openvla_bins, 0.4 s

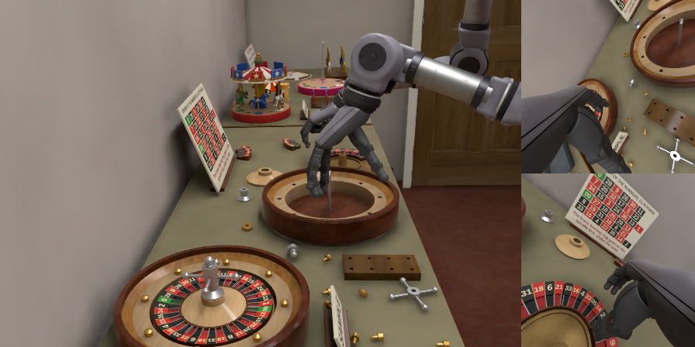R 186 -94 1600, -4 92 40, -98 -10 14, 55, tips 15 12 124, 24 81 125, 5 82 125, -11 40 66, -27 38 59. L 161 16 897, 27 96 7, 86 -21 -47, 96, tips 15 12 123, 26 -105 124, 5 -106 125, -16 -106 122, -40 -102 103. Base. Camera 592, -5 -92 -38

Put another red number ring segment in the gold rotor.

152 96 186 126 107 121 146 128 128 128 128 128 128 128 128 128 128 128 128 128 128 128 128 128 128 128 128 128 255 128 128 128 128 128 128 128 128 128 128 128 128 128 128 128 128 128 128
